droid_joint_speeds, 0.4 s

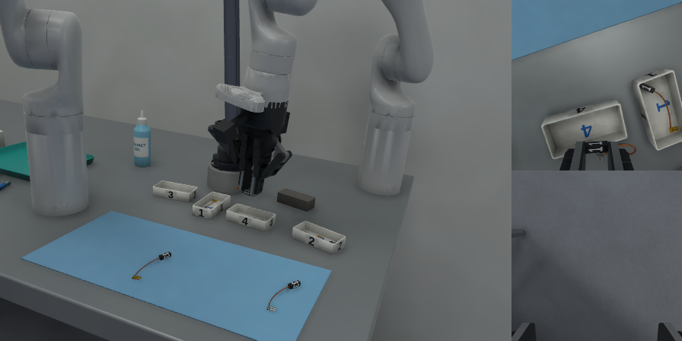R joints -11 30 30 86 -15 68 -137, 486 -569 221, 0 0 -100, 0 -100 0, 85. L joints 73 28 10 121 -21 33 14, 180 -16 81, -10 -6 -99, -86 -50 11, 17. Camera 867 -252 344, -89 32 -32, 31 95 7

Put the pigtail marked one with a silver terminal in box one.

[0.00, 0.00, 0.00, 0.00, 0.00, 0.00, 0.00, 0.00, 0.03, 0.11, -0.28, -0.27, 0.39, 0.23, 0.57, 0.84]
